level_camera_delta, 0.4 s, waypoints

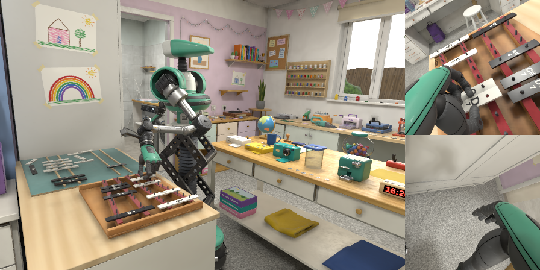R -338 379 1935, 27 96 7, -93 24 27, 96, tips 15 -12 123, 21 106 124, 4 106 125, -13 107 122, -28 104 102. L -228 392 983, -18 97 -14, -61 0 79, 8, tips 18 -30 107, 19 -62 109, 7 -45 63, -10 -42 56, -22 -42 51. Base. Camera 442, 1 20 98, 100 -3 0

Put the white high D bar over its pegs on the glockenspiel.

R500500500t500500500 L500509500500500500492t500491495i502511494m500501501r500500500l500500500 B500500500
